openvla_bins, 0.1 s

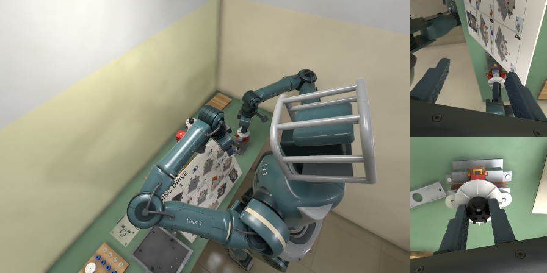R 205 -39 1025, 1 60 80, -39 74 -55, 27. L 71 36 754, 25 44 86, -56 -65 50, 72. Base. Camera 958, -1 -60 -80

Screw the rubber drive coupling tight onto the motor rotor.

128 128 128 129 152 159 0 128 128 128 128 128 128 167 128 128 128
